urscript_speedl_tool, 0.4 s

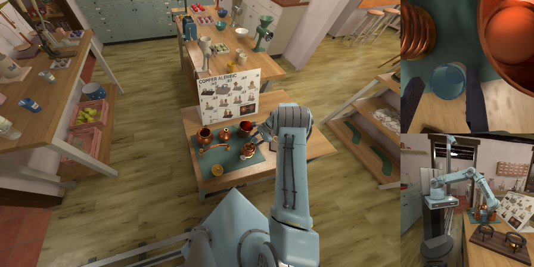R 342 732 439, -48 87 -13, -25 0 97, 51. Camera 1548, 0 84 54, 100 0 0

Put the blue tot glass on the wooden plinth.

speedl(in_tool([-0.004, 0.000, 0.005, 0.00, 0.00, 0.00]), a=5)
rq_move(74)
